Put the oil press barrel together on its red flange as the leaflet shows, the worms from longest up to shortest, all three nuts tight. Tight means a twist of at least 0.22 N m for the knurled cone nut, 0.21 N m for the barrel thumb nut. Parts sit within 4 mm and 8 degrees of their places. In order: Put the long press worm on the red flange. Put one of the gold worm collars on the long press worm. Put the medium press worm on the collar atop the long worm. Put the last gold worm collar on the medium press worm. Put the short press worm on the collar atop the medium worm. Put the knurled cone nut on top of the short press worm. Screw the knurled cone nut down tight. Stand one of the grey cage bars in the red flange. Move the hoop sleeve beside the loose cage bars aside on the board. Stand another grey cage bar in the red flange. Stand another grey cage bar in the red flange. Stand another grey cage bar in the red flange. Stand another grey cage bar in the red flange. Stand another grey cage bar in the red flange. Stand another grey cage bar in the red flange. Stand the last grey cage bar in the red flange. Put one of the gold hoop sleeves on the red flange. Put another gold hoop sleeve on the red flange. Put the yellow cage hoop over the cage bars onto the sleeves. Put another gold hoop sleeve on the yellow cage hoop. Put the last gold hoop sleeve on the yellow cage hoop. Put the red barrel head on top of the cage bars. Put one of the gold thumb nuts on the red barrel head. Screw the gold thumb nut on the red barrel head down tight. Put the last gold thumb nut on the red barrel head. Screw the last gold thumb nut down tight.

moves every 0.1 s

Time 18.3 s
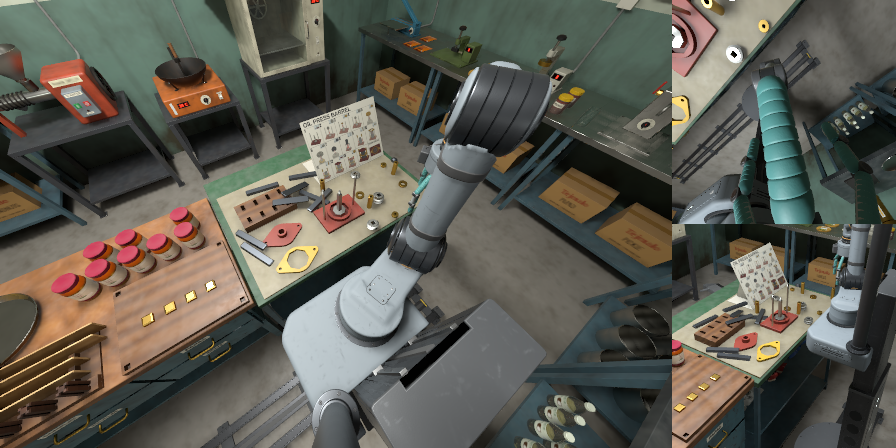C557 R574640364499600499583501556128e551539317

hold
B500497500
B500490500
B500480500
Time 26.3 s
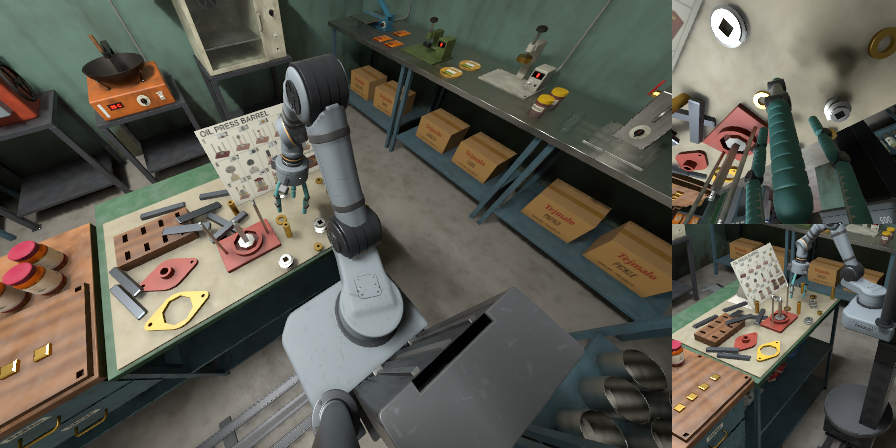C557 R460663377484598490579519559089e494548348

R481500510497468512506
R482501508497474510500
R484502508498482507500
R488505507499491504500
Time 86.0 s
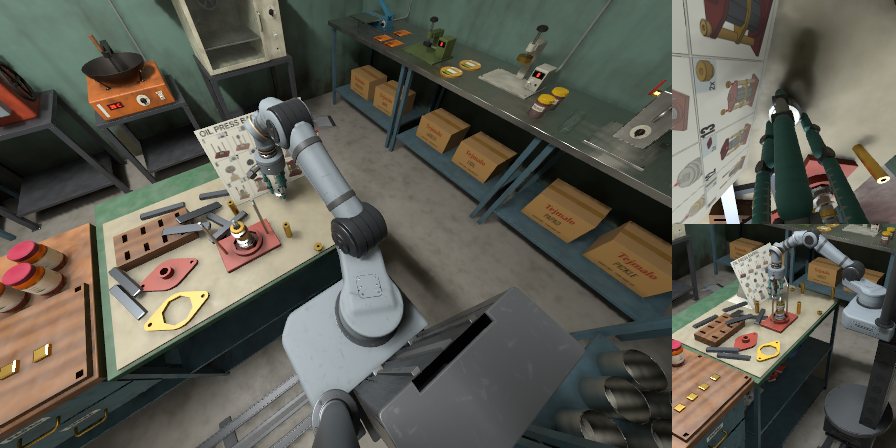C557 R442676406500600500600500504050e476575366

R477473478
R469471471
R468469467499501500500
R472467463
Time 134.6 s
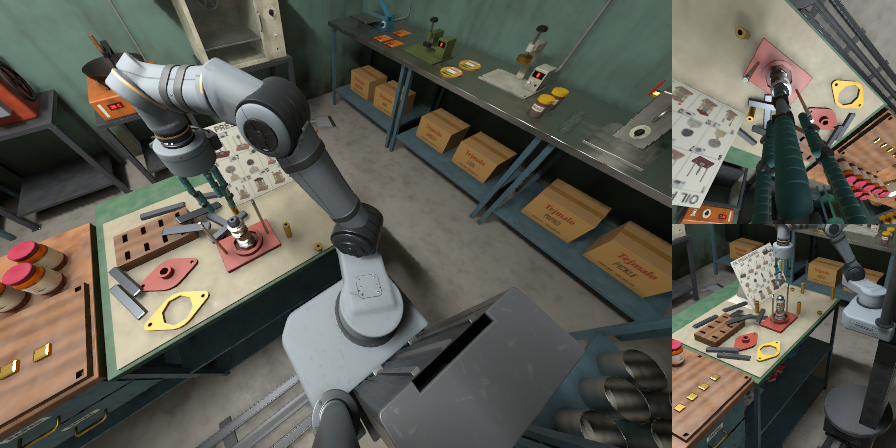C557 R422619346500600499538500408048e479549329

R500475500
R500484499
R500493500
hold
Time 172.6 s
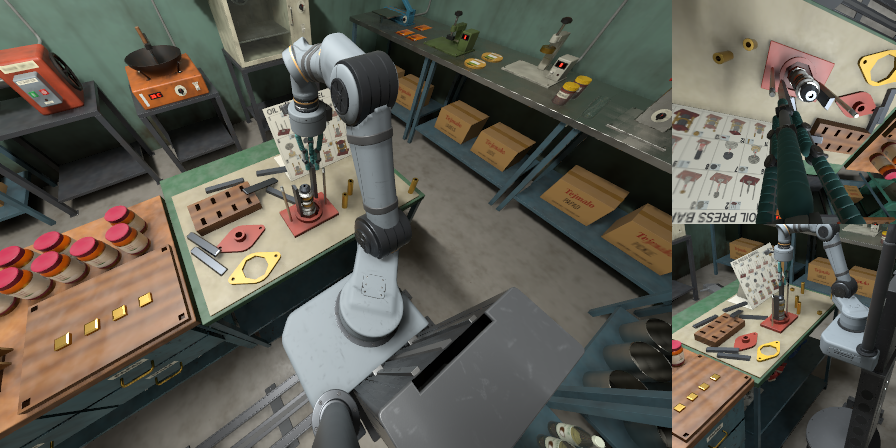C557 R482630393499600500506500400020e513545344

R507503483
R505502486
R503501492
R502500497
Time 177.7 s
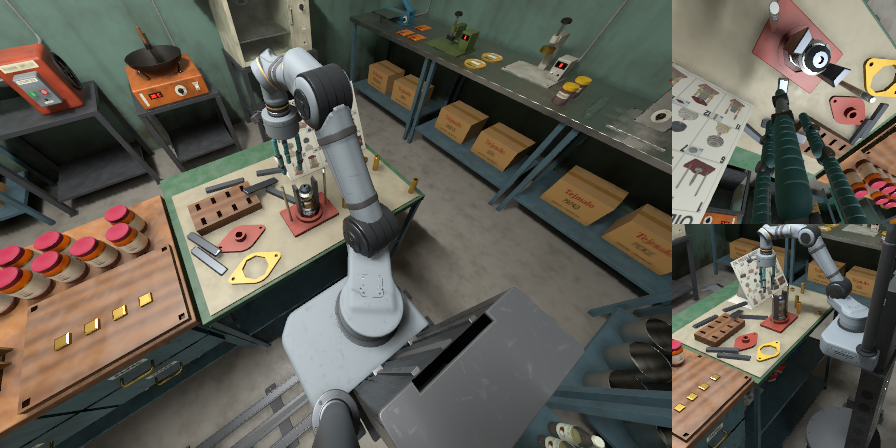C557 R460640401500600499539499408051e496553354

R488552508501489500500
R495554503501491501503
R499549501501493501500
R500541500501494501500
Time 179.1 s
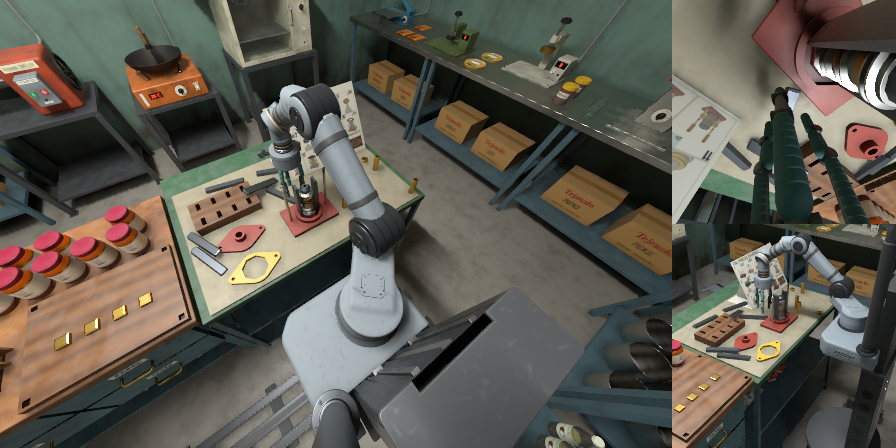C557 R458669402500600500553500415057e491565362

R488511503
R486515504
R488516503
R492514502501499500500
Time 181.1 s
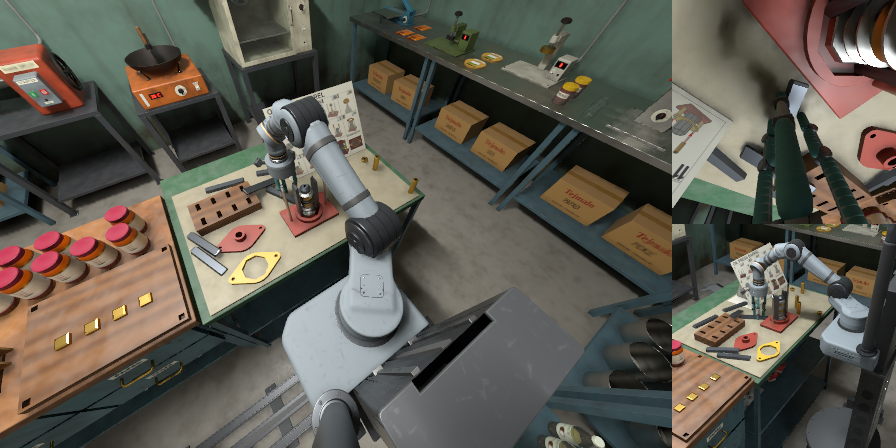C557 R452680404500600500554500416043e484574366

hold
R504500502500494500500
R508500505499487500500
R513501509499479500500
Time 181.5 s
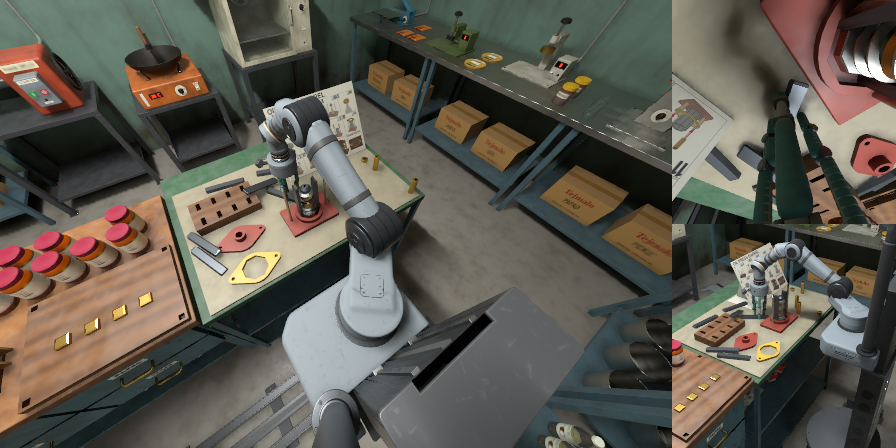C557 R454680405500600500565500424042e485574366

R516501511500474500500
R518501512500473500500
R519501513500477499500
R524501516500486499500
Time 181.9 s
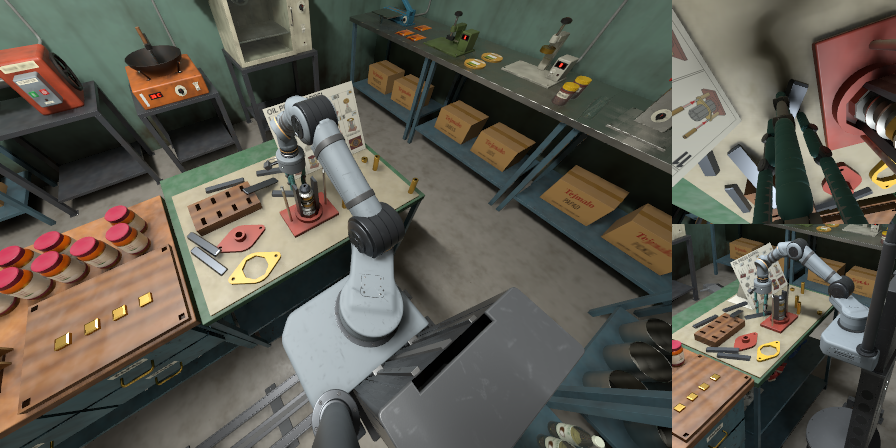C557 R461680411500600500588500452042e489574369

R530501518
R534501521
R533501521
R532501520
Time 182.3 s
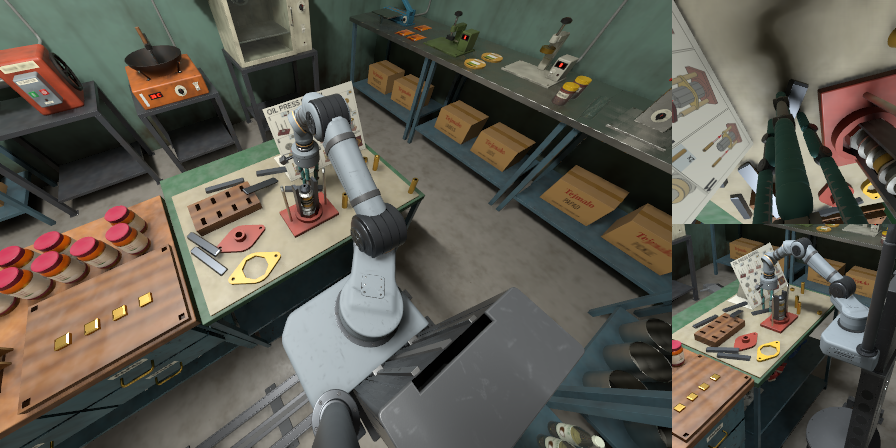C557 R475680419500600499589500454042e497576374

R532501520
R533501520
R533501520
R532501521
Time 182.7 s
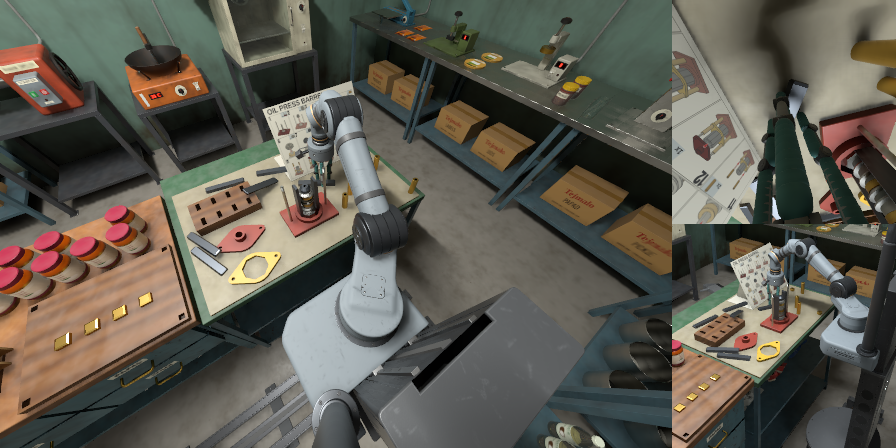C557 R488680428500600499589500454042e505578378

R532501520
R533501518
R535501514501502499500
R536501505501504499500e524501500
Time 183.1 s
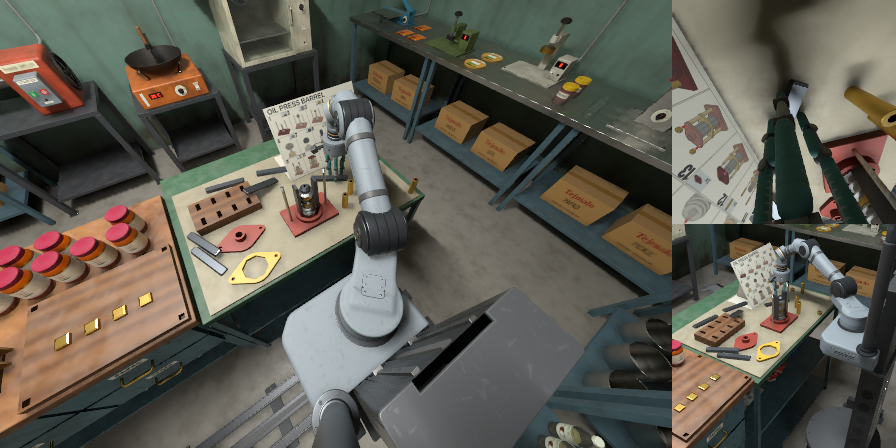C557 R502680434500600499588500452042e513581382

R537501496500505500500
R537501491500505500500
R537501491500505500500
R536501491500505499500
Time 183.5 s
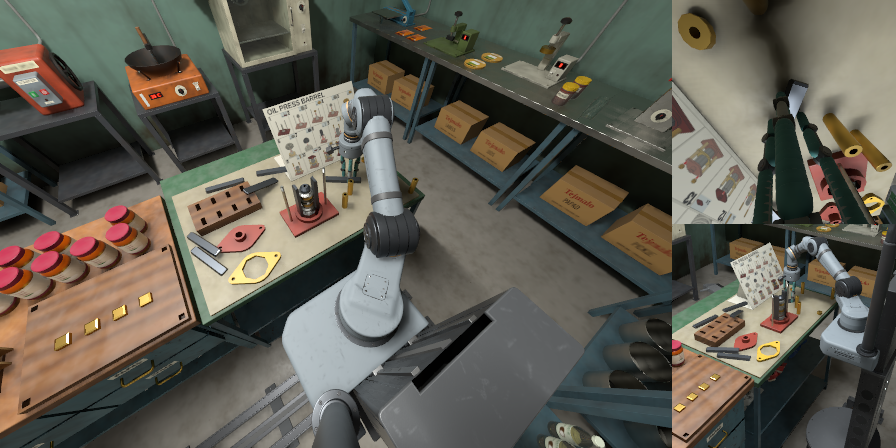C557 R518680431499600500584500446042e524578380

R536501490500507499500
R532501485500512500500
R527502480499518500500
R522502474499525500500
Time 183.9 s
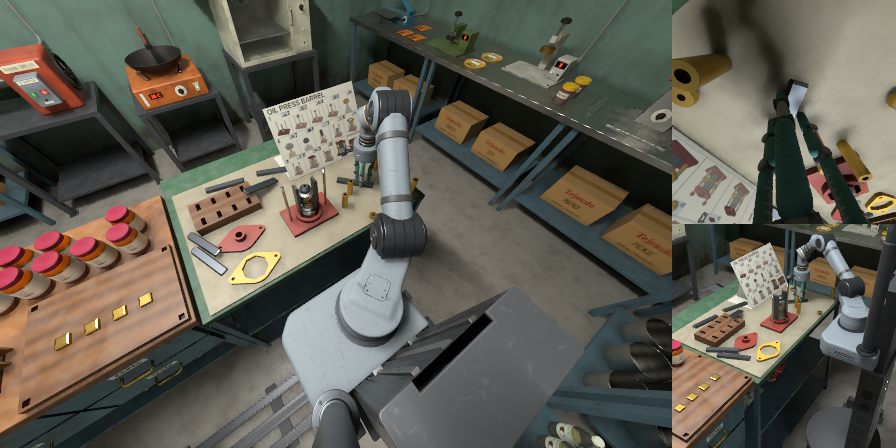C557 R531680425500600500571500430042e533573377

R519502470499531500500
R517502467499534500500
R516502466499534500500
R515502468499528500500
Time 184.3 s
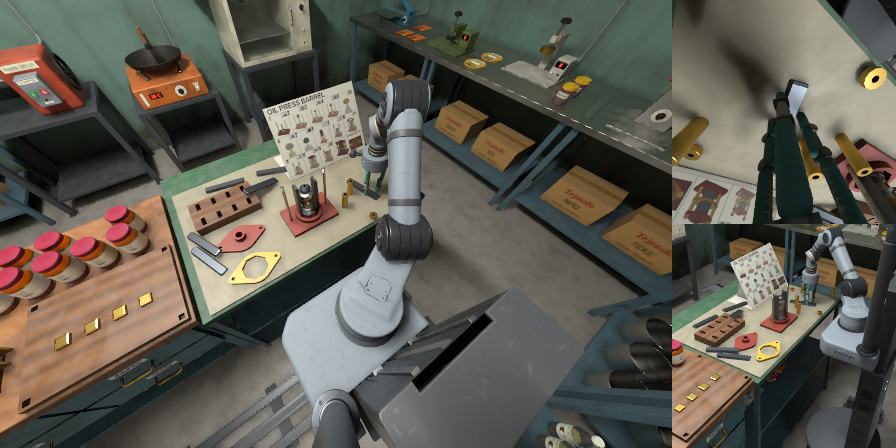C557 R538680411500600501530501405042e539565369

R516502470498522500500
R518502470498514500500
R521502469498507500500
R522502468499504500500
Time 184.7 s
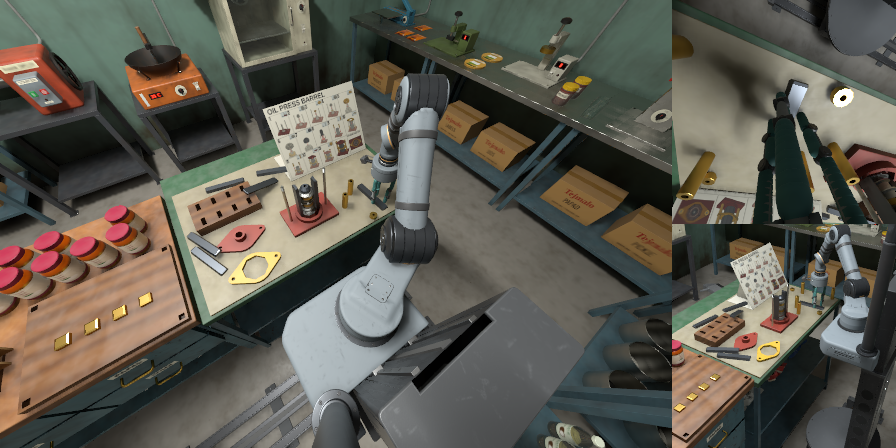C557 R547680399500600501513501401042e545559363

R522502468499504500500
R521502468498504500500e518494483
R520502470498503500500
R518502475498503500500
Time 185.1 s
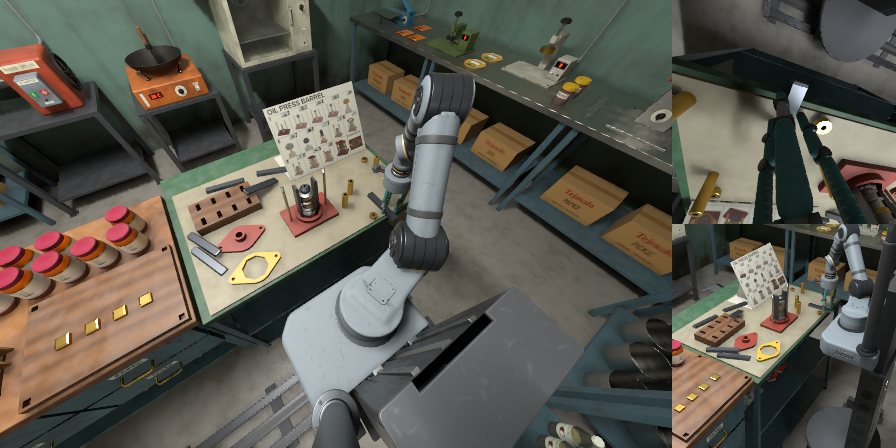C557 R556680386500600501508501400042e552556355

R512502482
R506502490499501500500
hold
hold
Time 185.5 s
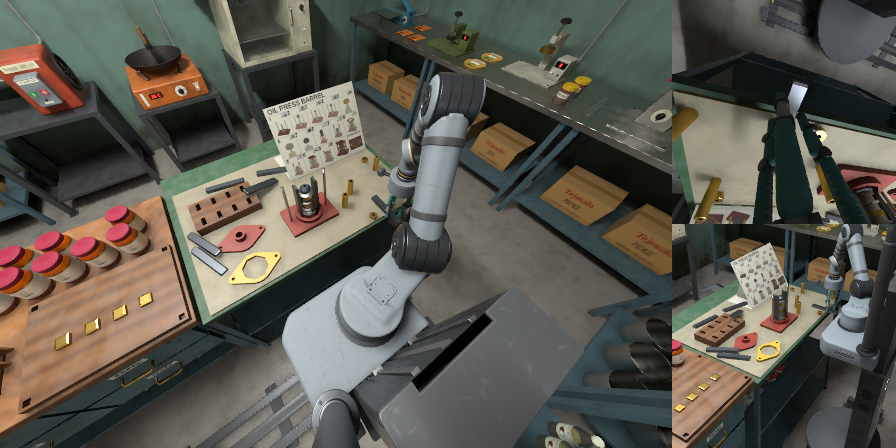C557 R559680383500600501506501400041e555555353

hold
R500501499499500500514
R500500498
R500499498
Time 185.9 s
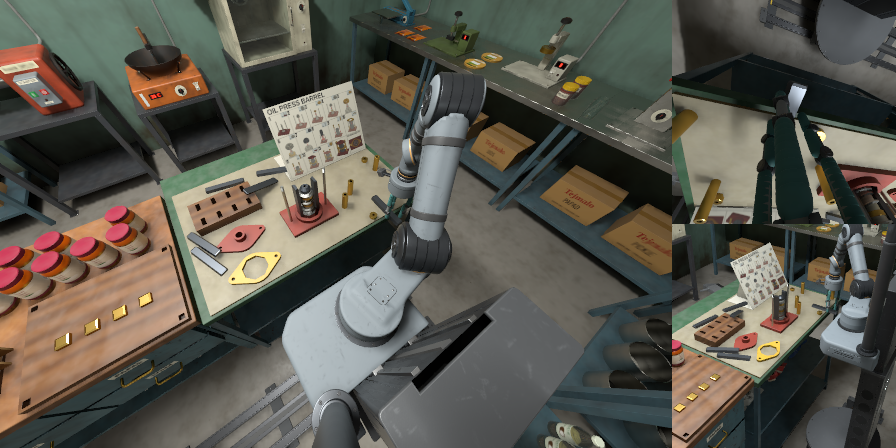C557 R559680382499600500506500400048e555555352

R499497501
R499492502500499499500
R500487502499500499500
R501483498499503500500
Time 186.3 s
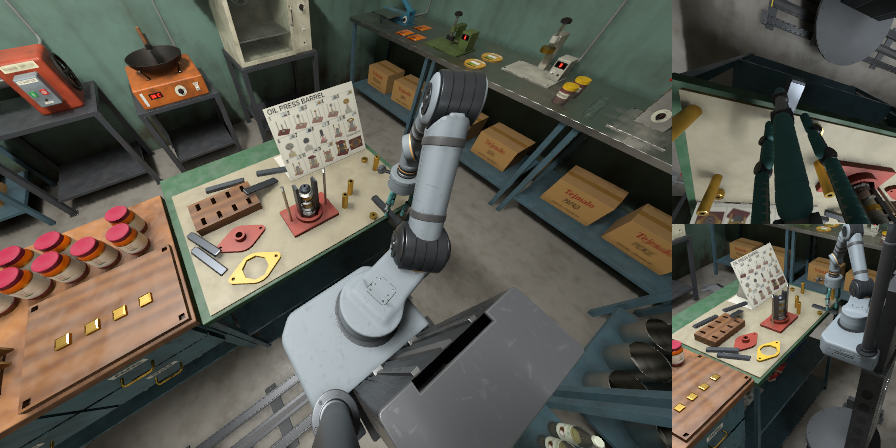C557 R559675383500600499505499400056e554553351

R503482493500507500496
R506490486500518500500
R507500483500529500494
R507506484499530500500
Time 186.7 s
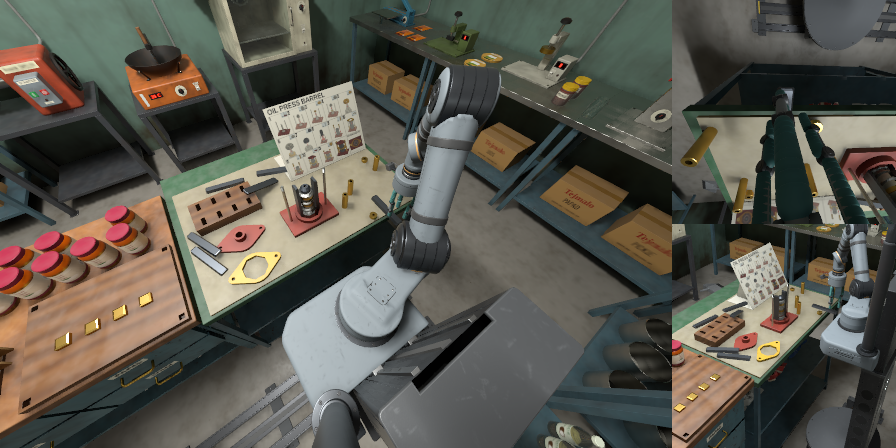C557 R561672377500600499474499403049e555549345

R506507487499525500500
R504506490500515500500
R503506493500506500500
R501504496500502499500
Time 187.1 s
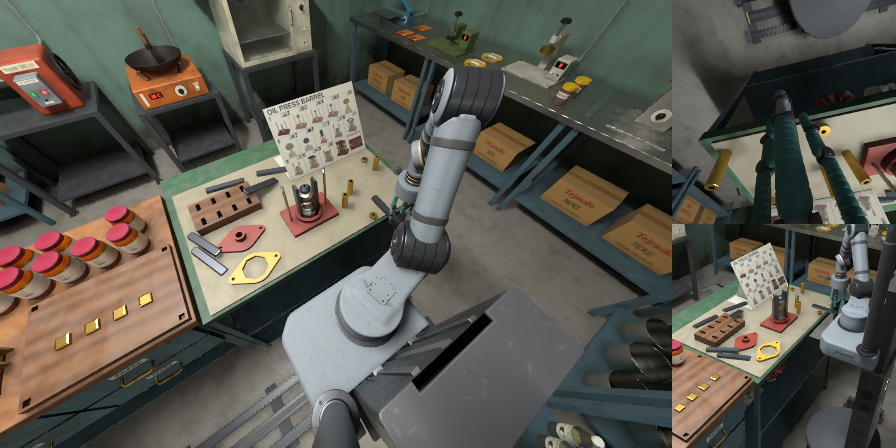C557 R563675373500600499456499410049e557549345

hold
R500500500500500500500
hold
hold
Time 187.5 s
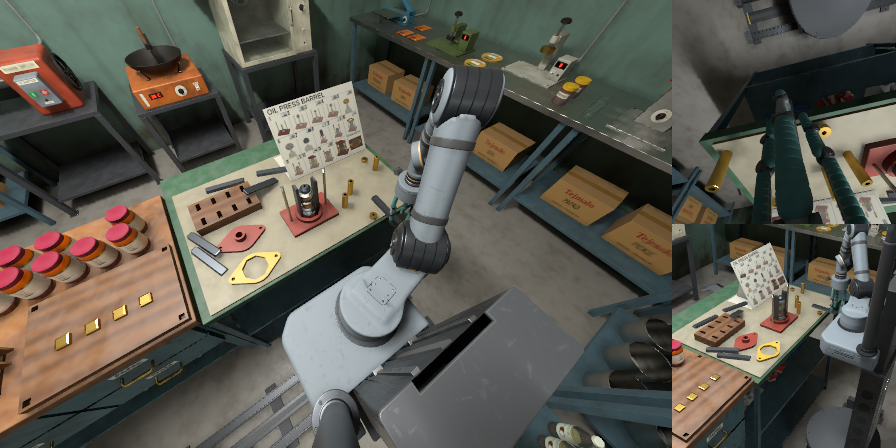C557 R563675373500600499456499410049e557549345

hold
hold
R499506500500501500500
R499513500501501500500
R499515501501501500500
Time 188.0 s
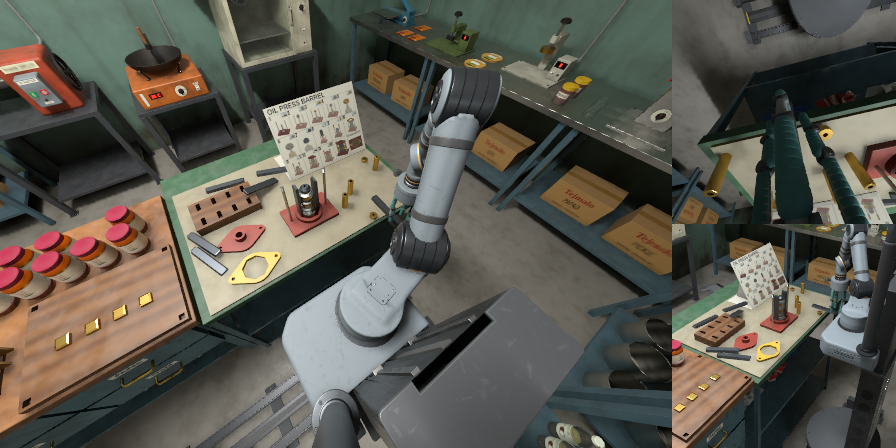C557 R563678373500600500455500411049e557551347

R500514501
R500512500
R500510499
R500507500
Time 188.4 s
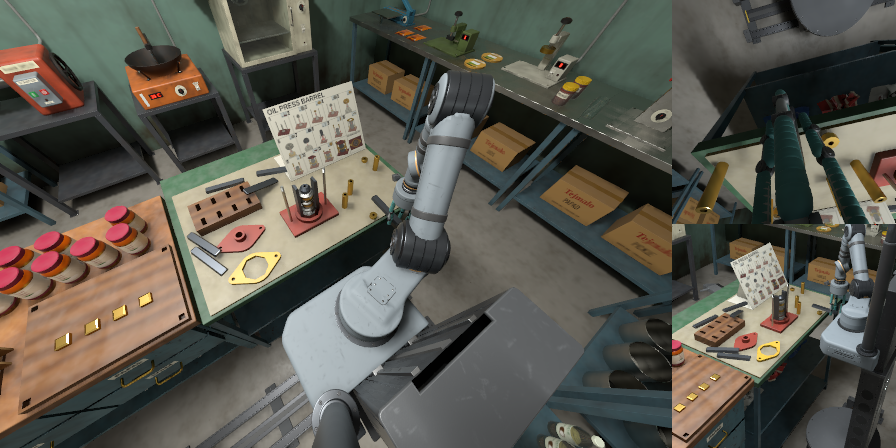C557 R563683373500600500454500411049e558554352

R500505500
hold
hold
hold
R500500500500500500480
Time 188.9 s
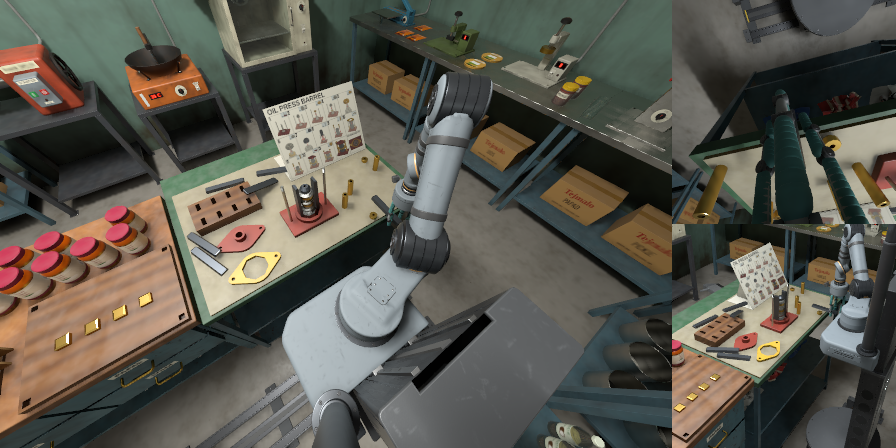C557 R563685373500600500454500411049e558555353

hold
hold
hold
hold
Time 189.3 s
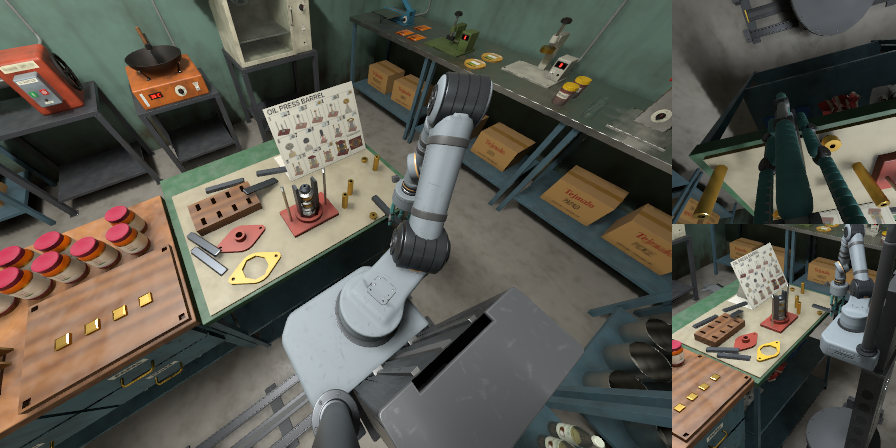C557 R563685373500600500454500411039e558555353

hold
hold
hold
hold
hold
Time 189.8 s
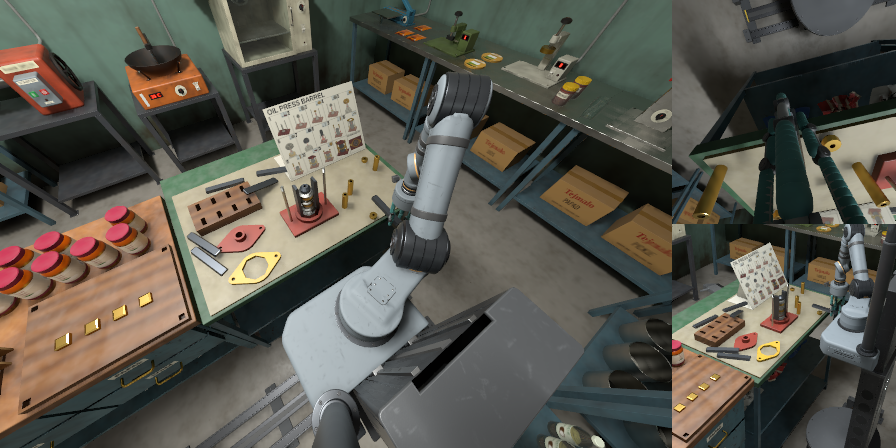C557 R563685373500600500454500411038e558555353

R500493500
R500485500500500501500
R499476503
R497469505
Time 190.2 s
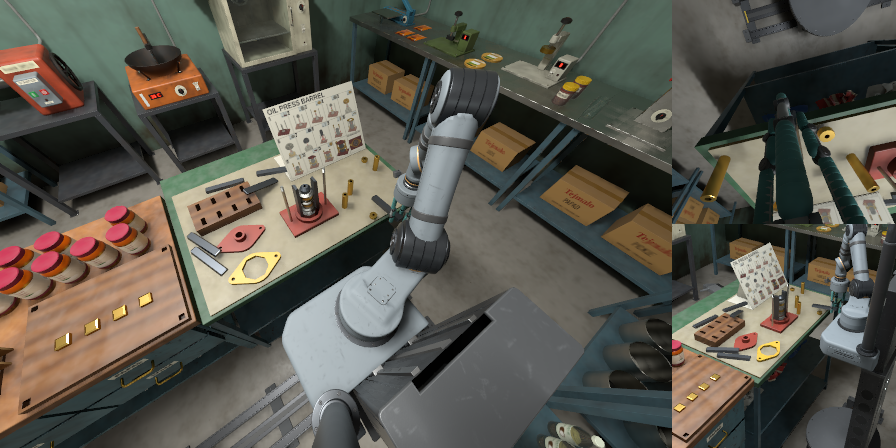C557 R562679373500600500454499411038e557551348

R494466509501500500500
R492467513502500500504
R490469516
R489471519501500501505
